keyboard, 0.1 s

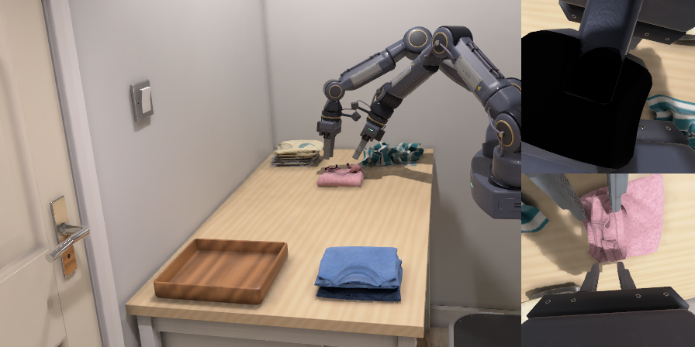R 190 557 2039, -14 99 -4, -38 -9 -92, 33. L 284 555 2007, -50 86 7, 26 7 96, 34. Base. Camera 634, -2 28 96, 100 8 0

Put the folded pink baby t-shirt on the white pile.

-
